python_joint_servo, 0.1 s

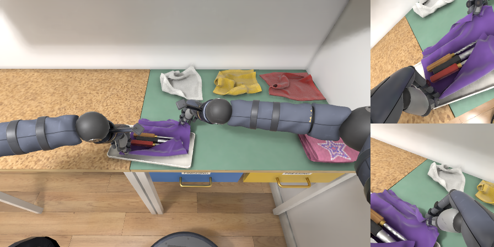R joints 75 24 -99 97 -144 45 -86, 555 52 864, -3 41 -91, 99 16 3, 0, tips 14 44 125, 22 54 127, 4 53 127, -13 47 122, -27 49 109. L joints 65 64 -90 126 43 -71 77, 426 240 844, -21 -2 -98, -97 -10 21, 0, tips 15 -37 124, 21 -48 125, 5 -47 125, -13 -47 121, -28 -49 109. Torso joints 696. Base. Head 5 52. Camera 125 7 1400, 61 5 -79, 9 -100 0
right.servo_j([1.302, 0.425, -1.733, 1.688, -2.521, 0.793, -1.508])
right.gripper.move(0.000)
right.move_thumb(0.014, 0.044, 0.125)
right.move_index(0.022, 0.054, 0.127)
right.move_middle(0.004, 0.053, 0.127)
right.move_ring(-0.013, 0.047, 0.122)
right.move_little(-0.027, 0.049, 0.109)
left.servo_j([1.129, 1.122, -1.571, 2.203, 0.748, -1.239, 1.337])
left.gripper.move(0.000)
left.move_thumb(0.015, -0.037, 0.124)
left.move_index(0.021, -0.048, 0.125)
left.move_middle(0.005, -0.047, 0.125)
left.move_ring(-0.013, -0.047, 0.121)
left.move_little(-0.028, -0.049, 0.109)
torso.move(0.696)
base.move(0.000, 0.000, 0.000)
head.move(0.086, 0.906)

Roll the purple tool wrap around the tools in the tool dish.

right.move_thumb(0.017, 0.069, 0.115)
right.move_index(0.020, 0.037, 0.120)
right.move_middle(0.005, 0.045, 0.123)
left.servo_j([1.137, 1.120, -1.567, 2.197, 0.765, -1.239, 1.323])
left.move_thumb(0.017, -0.056, 0.117)
left.move_index(0.019, -0.037, 0.120)
left.move_middle(0.005, -0.042, 0.123)
left.move_ring(-0.013, -0.047, 0.122)
